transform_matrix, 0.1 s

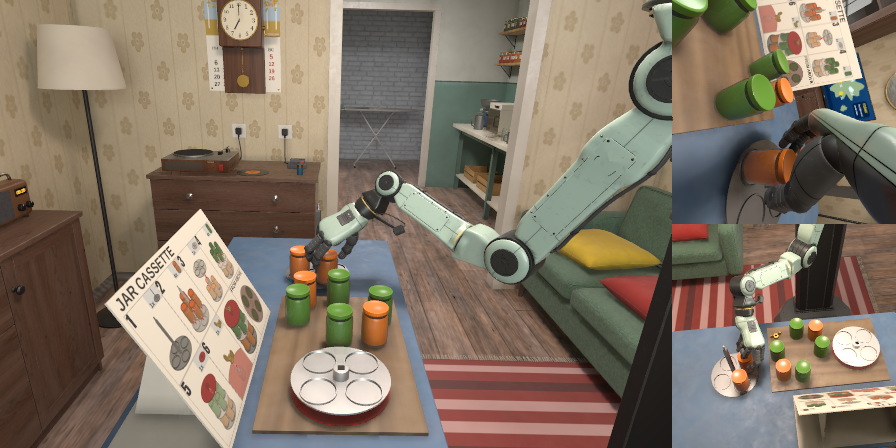R 613 -394 83, 26 -43 -86, 85 52 -1, 67, tips 19 13 149, 31 100 150, 8 99 150, -13 49 72. Base. Camera 599 692 563, 0 -94 -33, -100 -1 2
matrix: -0.454 0.852 0.260 0.613 0.735 0.523 -0.431 -0.394 -0.504 -0.005 -0.864 0.083; gripper: 0.067; thumb: 0.019 0.013 0.149; index: 0.031 0.100 0.150; middle: 0.008 0.099 0.150; ring: -0.013 0.049 0.072
base: 0.000 0.000 0.000

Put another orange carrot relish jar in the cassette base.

matrix: -0.442 0.861 0.252 0.613 0.749 0.508 -0.425 -0.394 -0.494 0.001 -0.869 0.099; thumb: 0.020 0.012 0.149; index: 0.031 0.098 0.150; middle: 0.009 0.099 0.150; ring: -0.013 0.049 0.078
